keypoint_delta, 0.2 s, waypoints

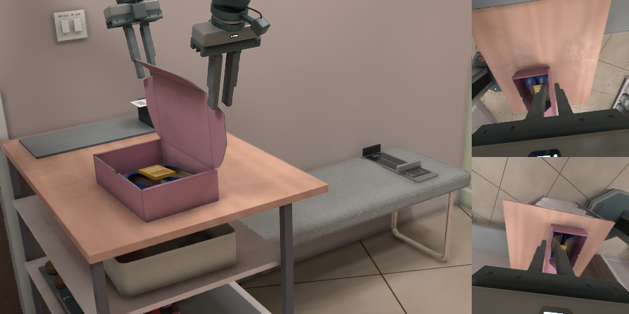R -48 351 1243, -15 96 25, -84 1 -55, 22. L -232 352 1526, 17 96 -24, 84 -2 54, 23. Base. Camera 1331, -2 36 93, 100 5 0

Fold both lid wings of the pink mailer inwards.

R500524508498501497498500497 L507524495492502496500500501
